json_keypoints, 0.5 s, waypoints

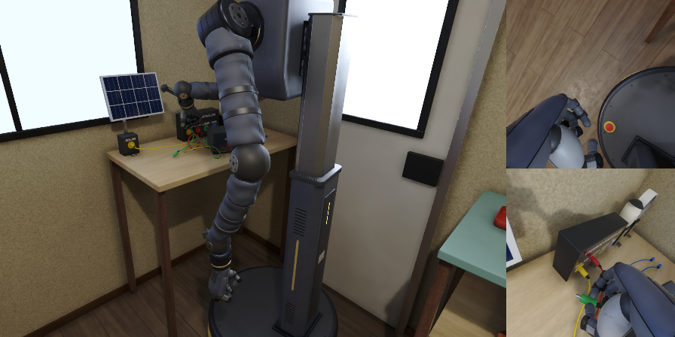R 572 -101 887, 19 12 -97, 21 -97 -7, 0, tips 18 36 106, 18 57 108, 6 45 62, -10 43 55, -22 42 50. L 14 246 533, -33 -58 -74, -27 -70 66, 10, tips 17 -29 106, 17 -65 108, 6 -43 74, -10 -40 66, -21 -39 60. Base. Camera -479 874 1319, 52 -75 -40, -81 -58 3
{"right": {"points": [548.6, -114.7, 1003.7, 569.5, -90.9, 887.5, 573.9, -110.8, 886.0], "thumb": [17.8, 35.6, 106.3], "index": [18.4, 56.7, 108.2], "middle": [6.4, 45.4, 61.8], "ring": [-10.2, 42.9, 55.0], "little": [-22.1, 42.4, 50.4]}, "left": {"points": [53.9, 316.2, 622.1, 10.3, 235.9, 543.0, 18.5, 257.0, 522.8], "thumb": [17.4, -28.8, 106.0], "index": [17.5, -65.1, 108.1], "middle": [6.2, -43.1, 74.4], "ring": [-9.8, -40.0, 66.0], "little": [-21.0, -38.9, 59.8]}, "base": [0.0, 0.0, 0.000]}

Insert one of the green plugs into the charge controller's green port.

{"right": {"points": [521.7, -227.4, 968.7, 557.5, -201.0, 856.8, 558.0, -220.8, 854.1], "thumb": [19.1, 49.2, 98.9], "index": [21.4, 43.0, 100.2], "middle": [6.4, 45.4, 62.8], "ring": [-10.5, 42.7, 55.1], "little": [-21.4, 41.5, 50.9]}, "left": {"points": [53.9, 315.9, 622.3, 10.2, 235.6, 543.1, 18.4, 256.8, 522.9], "thumb": [17.3, -28.7, 106.0], "index": [17.4, -65.0, 108.1], "middle": [6.2, -43.3, 74.6], "ring": [-9.9, -40.0, 65.8], "little": [-20.8, -38.8, 59.9]}}
